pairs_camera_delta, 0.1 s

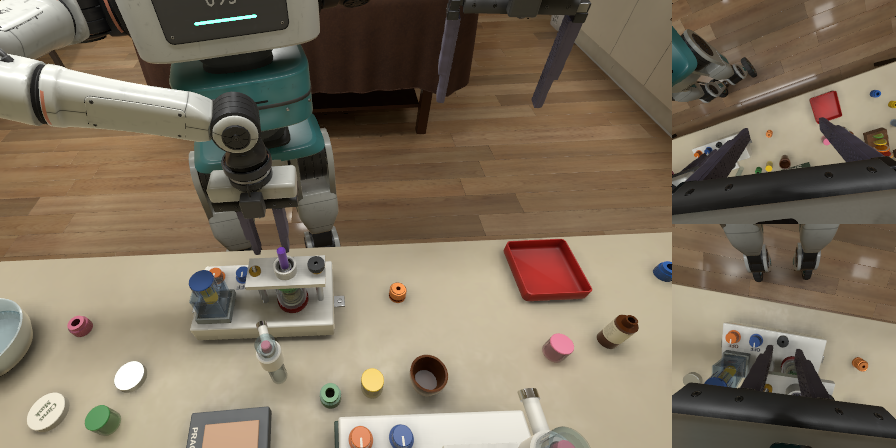R -118 38 673, 5 65 76, 100 -7 0, 40. L 229 -193 552, 4 65 75, 99 10 -14, 128. Base. Camera 663, -4 -65 -76

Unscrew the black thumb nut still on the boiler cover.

R: position x=+5 y=-25 z=-35 rotation rx=+0.9 ry=+11.5 rz=+13.8 | L: position x=+0 y=+0 z=+1 | base forward=+0 left=+0 turn_left=+0.0
